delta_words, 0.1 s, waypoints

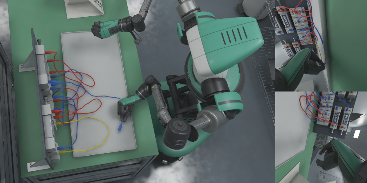R -8 1437 871, -62 53 58, -70 -3 -72, 8, tips 15 31 124, 16 64 125, 7 44 74, -10 40 66, -22 39 59. L 140 1573 467, -12 53 -84, 99 3 -12, 0, tips 14 -40 125, 17 -51 125, 7 -45 63, -11 -42 56, -22 -42 51. Base. Camera 1592, 12 93 36, 99 -13 0

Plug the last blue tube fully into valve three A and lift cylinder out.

R down 1 tipaway 0t500498500i500501500m500500499r500500499l500500499 L left 1 down 1 cw 1t501501498i500497499m500500506r500501504l501501502 B500500500
